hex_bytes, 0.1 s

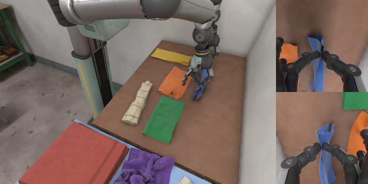R 291 515 589, 19 98 -11, -87 22 44, 0, tips 0 -10 145, 23 78 145, 0 7 147, -23 78 145. L 390 515 786, 20 98 -9, 87 -21 -45, 0, tips 0 7 145, 23 -78 145, 0 -11 146, -23 -79 145. Base. Camera 1429, -1 70 71, 100 2 0

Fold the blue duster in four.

8037B187380F800800FFF8008008008008008008008008008008008007FF84B874800800800FFF800800800800800800800800800800800800800800800
